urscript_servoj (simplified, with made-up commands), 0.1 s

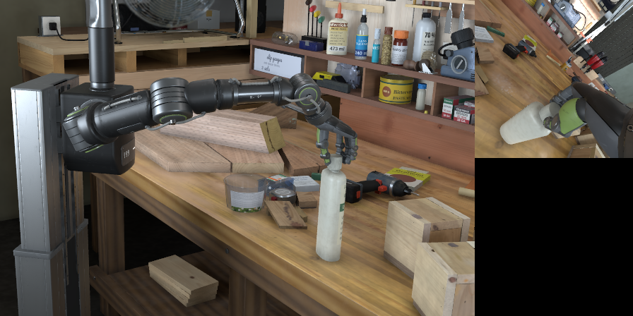R joints 116 18 60 48 -45 -55 -22, 661 -30 264, 4 1 -100, 76 65 4, 28, tips 16 31 113, 25 76 114, 6 73 115, -11 71 111, -28 72 99. Torso joints 815. Camera 700 -1643 731, -17 94 -29, 98 18 3
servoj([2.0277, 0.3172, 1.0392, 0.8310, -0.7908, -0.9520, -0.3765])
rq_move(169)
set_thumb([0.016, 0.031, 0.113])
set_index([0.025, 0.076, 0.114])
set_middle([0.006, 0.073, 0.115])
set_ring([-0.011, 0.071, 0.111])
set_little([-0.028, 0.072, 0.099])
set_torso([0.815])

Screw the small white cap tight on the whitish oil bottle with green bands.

servoj([2.2193, 0.2491, 0.7761, 1.0633, -0.9531, -0.7946, 0.3176])
rq_move(217)
set_thumb([0.019, 0.053, 0.105])
set_index([0.024, 0.070, 0.114])
set_middle([0.006, 0.064, 0.113])
set_little([-0.028, 0.073, 0.099])
